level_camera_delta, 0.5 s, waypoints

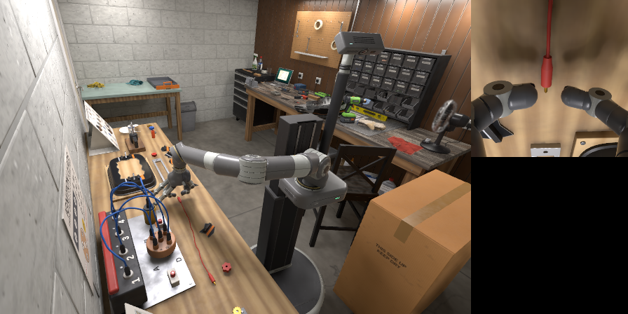R -257 829 1025, -11 99 11, -88 -4 -48, 23, tips 0 -24 158, 30 124 157, 0 22 160, -30 125 157. Base. Camera 867, 3 49 87, 100 -5 0

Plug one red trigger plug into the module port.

R500536498501508501502t500499500i500500501m500501500r500500500 B500500500
